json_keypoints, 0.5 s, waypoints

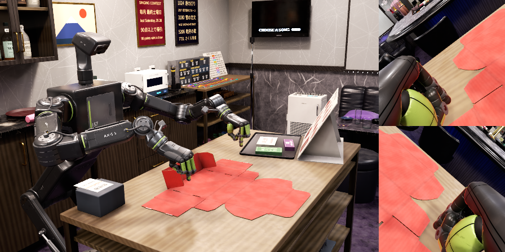R 621 -164 105, 17 11 -98, 97 17 19, 0, tips 23 45 81, 17 49 125, 6 43 75, -10 39 69, -23 39 62. L 625 261 106, 28 -13 -95, -94 16 -30, 0, tips 21 -44 80, 18 -47 124, 6 -43 74, -10 -40 66, -23 -39 59. Base. Camera 1269 -1194 592, -51 83 -25, 85 52 -3
{"right": {"points": [600.9, -177.4, 222.6, 611.8, -165.9, 103.2, 631.2, -162.4, 107.0], "thumb": [22.6, 44.9, 81.3], "index": [17.2, 48.8, 124.8], "middle": [6.3, 43.4, 75.5], "ring": [-9.9, 39.4, 69.2], "little": [-23.0, 38.6, 61.7]}, "left": {"points": [590.7, 277.0, 219.7, 615.1, 263.0, 102.6, 633.9, 259.8, 108.6], "thumb": [21.4, -43.6, 80.4], "index": [17.7, -47.3, 124.4], "middle": [5.8, -43.5, 74.3], "ring": [-10.0, -40.0, 66.3], "little": [-22.6, -39.1, 59.5]}, "base": [0.0, 0.0, 0.000]}

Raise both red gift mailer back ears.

{"right": {"points": [636.2, -188.2, 185.5, 647.2, -176.7, 66.1, 666.6, -173.5, 69.9], "thumb": [21.5, 43.9, 80.3], "index": [17.3, 48.3, 125.3], "middle": [6.3, 43.6, 74.1], "ring": [-9.9, 40.6, 66.3], "little": [-22.3, 38.5, 59.8]}, "left": {"points": [631.4, 269.3, 183.9, 656.1, 255.3, 66.9, 674.8, 251.8, 73.0], "thumb": [21.4, -43.7, 80.2], "index": [17.2, -48.0, 124.3], "middle": [5.7, -43.1, 74.0], "ring": [-9.8, -39.8, 66.7], "little": [-22.6, -39.2, 59.4]}, "base": [0.0, 0.1, 0.000]}
